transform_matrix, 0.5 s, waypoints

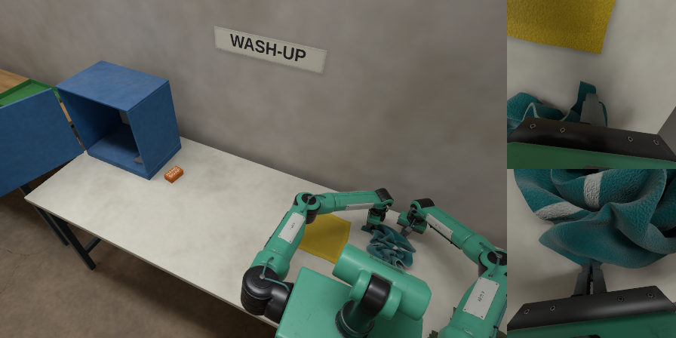R 740 -204 16, 0 1 -100, 8 100 1, 6. L 712 -45 16, 1 0 -100, 100 6 1, 0. Base. Camera -284 127 1236, 64 28 -71, 42 -91 2
right matrix: -0.996 0.084 0.005 0.740 0.084 0.996 0.008 -0.204 -0.004 0.008 -1.000 0.016; gripper: 0.006
left matrix: -0.058 0.998 0.006 0.712 0.998 0.058 -0.001 -0.045 -0.002 0.006 -1.000 0.016; gripper: 0.000
base: 0.000 0.000 0.000

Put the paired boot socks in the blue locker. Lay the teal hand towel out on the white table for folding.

right matrix: -0.996 0.084 0.003 0.740 0.084 0.996 0.005 -0.205 -0.003 0.006 -1.000 0.014; gripper: 0.007
left matrix: -0.058 0.998 0.001 0.712 0.998 0.058 0.004 -0.045 0.004 0.002 -1.000 0.033; gripper: 0.030
